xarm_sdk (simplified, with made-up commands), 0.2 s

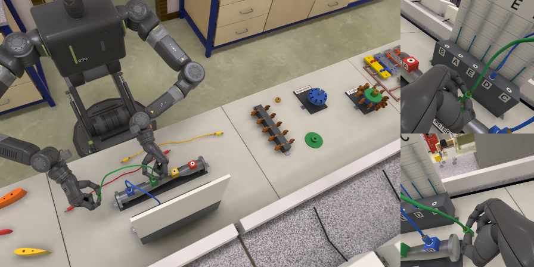R 624 -186 107, 32 70 -64, 91 -41 1, 2, tips 14 34 106, 19 58 108, 6 45 62, -10 43 55, -22 42 50. L 647 -3 99, 62 -60 -50, -70 -72 0, 2, tips 17 -35 106, 18 -59 107, 6 -45 62, -10 -43 55, -22 -42 51. Base. Camera 1047 -113 1120, -41 31 -86, 50 86 7
right.set_servo_cartesian([624.3, -186.4, 106.9, 179.5, -50.3, 66.4])
right.set_gripper_position(20)
right.move_thumb(14.5, 34.4, 105.8)
right.move_index(18.8, 58.1, 108.2)
right.move_middle(6.4, 45.3, 62.5)
right.move_ring(-9.7, 42.7, 55.4)
right.move_little(-22.0, 41.9, 50.5)
left.set_servo_cartesian([646.6, -3.1, 99.1, -179.8, -59.7, -44.3])
left.set_gripper_position(17)
left.move_thumb(17.5, -34.7, 105.8)
left.move_index(18.3, -58.6, 107.4)
left.move_middle(6.3, -44.7, 62.4)
left.move_ring(-9.8, -43.4, 55.5)
left.move_little(-22.2, -42.2, 50.7)
base.move(0.0, 0.0, 0.0)

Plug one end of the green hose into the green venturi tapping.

right.set_servo_cartesian([624.2, -186.5, 106.9, 179.6, -50.2, 66.4])
right.set_gripper_position(0)
right.move_thumb(15.3, 41.5, 102.2)
right.move_index(19.6, 49.5, 103.8)
right.move_middle(6.5, 44.5, 63.0)
right.move_ring(-10.1, 42.4, 55.1)
right.move_little(-21.6, 41.9, 50.4)
left.set_servo_cartesian([646.5, -2.9, 94.9, -179.7, -59.7, -44.3])
left.set_gripper_position(4)
left.move_thumb(17.8, -41.6, 102.0)
left.move_index(18.9, -53.4, 105.1)
left.move_middle(6.3, -44.6, 62.1)
left.move_ring(-9.9, -43.7, 55.3)
left.move_little(-21.9, -42.2, 50.7)
